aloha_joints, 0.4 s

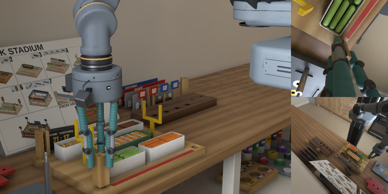R joints -24 -47 54 99 -9 33 77, 339 428 85, 1 -1 -100, -24 -97 1, 30. Torso joints 911. Base. Camera -331 960 456, 68 -68 -27, -71 -71 0
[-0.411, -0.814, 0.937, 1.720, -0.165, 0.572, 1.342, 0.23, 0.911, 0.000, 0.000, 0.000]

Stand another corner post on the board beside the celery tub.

[-0.411, -0.814, 0.960, 1.714, -0.161, 0.552, 1.349, 0.20, 0.911, 0.000, 0.000, 0.000]
